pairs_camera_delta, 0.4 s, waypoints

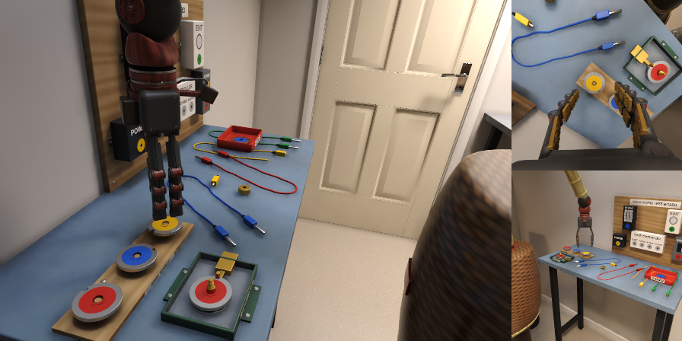R -158 39 545, -7 90 44, 46 42 -78, 76. Camera 372, 7 -90 -43

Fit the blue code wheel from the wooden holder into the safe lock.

position x=-18 y=+44 z=-64 rotation rx=+0.3 ry=-7.3 rz=-3.3
